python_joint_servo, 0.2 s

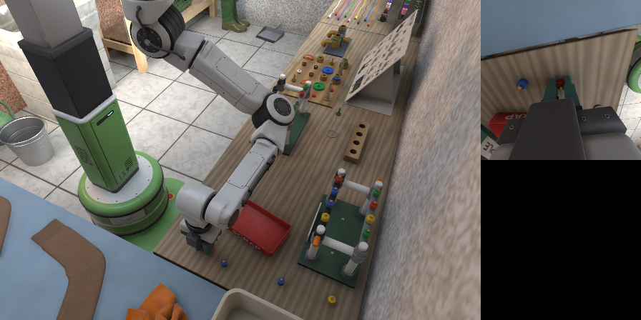R joints -13 60 100 104 -59 -89 -4, 592 -290 15, 0 0 -100, -100 0 0, 17. Torso joints 506. Base. Camera 864 -631 837, -29 61 -74, 90 43 1
arm.servo_j([-0.230, 1.042, 1.738, 1.816, -1.022, -1.551, -0.064])
arm.gripper.move(0.017)
torso.move(0.506)
base.move(0.000, 0.000, 0.000)

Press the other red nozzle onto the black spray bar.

arm.servo_j([-0.224, 1.057, 1.739, 1.825, -1.036, -1.551, -0.076])
arm.gripper.move(0.000)
torso.move(0.504)
